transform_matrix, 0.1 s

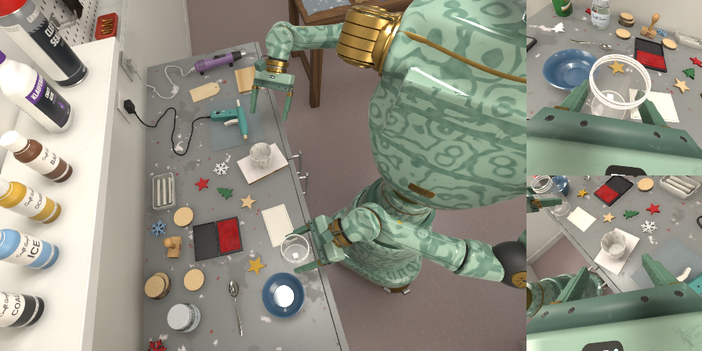R 114 -470 157, 66 14 -73, 21 -98 0, 94. L 419 -195 66, 62 -58 -53, -69 -72 -1, 79. Camera 568 -83 833, -34 -36 -87, -55 82 -12
right matrix: 0.718 0.211 0.664 0.114 0.158 -0.977 0.140 -0.470 0.678 0.004 -0.735 0.157; gripper: 0.094
left matrix: 0.375 -0.691 0.618 0.419 -0.374 -0.723 -0.581 -0.195 0.848 -0.013 -0.530 0.066; gripper: 0.079

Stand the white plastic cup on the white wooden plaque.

left matrix: 0.375 -0.691 0.618 0.420 -0.374 -0.723 -0.581 -0.195 0.848 -0.013 -0.529 0.066; gripper: 0.073
